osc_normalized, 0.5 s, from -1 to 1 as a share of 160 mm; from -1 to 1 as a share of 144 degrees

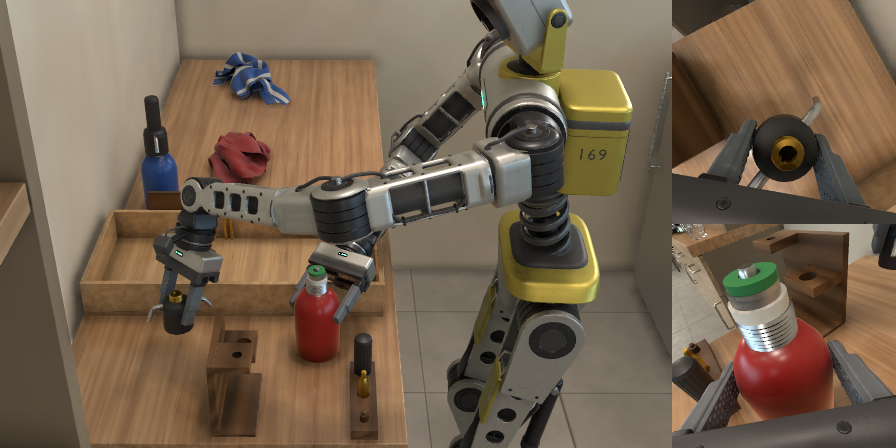R 384 175 94, 40 84 -36, 90 -43 0, 79. L 618 237 119, 23 30 -93, 79 -61 0, 52. Base. Camera 241 1470 1070, 7 -85 -52, -100 -9 0

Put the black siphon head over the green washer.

[0.000, 0.000, 0.000, 0.000, 0.000, 0.000, -0.27, -0.359, -0.093, 0.596, 0.000, 0.000, 0.022, 0.20, 0.000, 0.000, 0.000]
